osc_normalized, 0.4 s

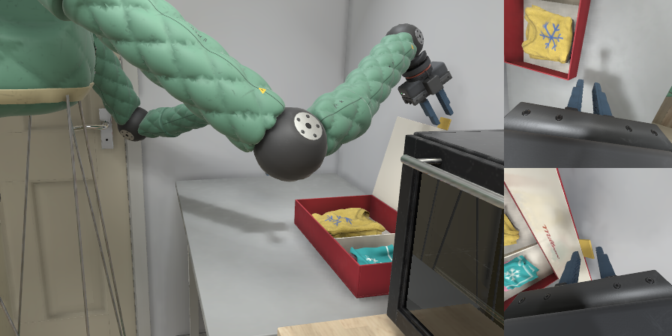R 982 -165 348, 59 -6 -81, 80 -8 59, 30. L 624 51 177, 23 -21 -95, -96 9 -26, 18. Base. Camera 199 -1071 506, 30 92 -26, 95 -31 1

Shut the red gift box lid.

[0.039, -0.003, -0.061, 0.000, 0.000, 0.000, 0.45, 0.000, 0.000, 0.000, 0.000, 0.000, 0.000, 0.67, 0.000, 0.000, 0.000]
